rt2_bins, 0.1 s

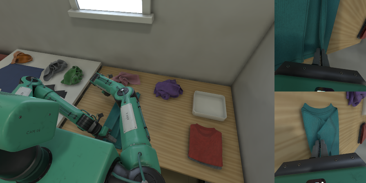R 609 84 38, 0 -64 -76, 0 -76 64, 4. L 307 3 32, -1 -64 -77, 0 -77 64, 4. Base. Camera 50 -264 871, 60 22 -77, 28 -96 -5

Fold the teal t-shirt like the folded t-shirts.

0 128 128 128 128 128 128 240 128 127 128 128 128 128 255 128 128 128
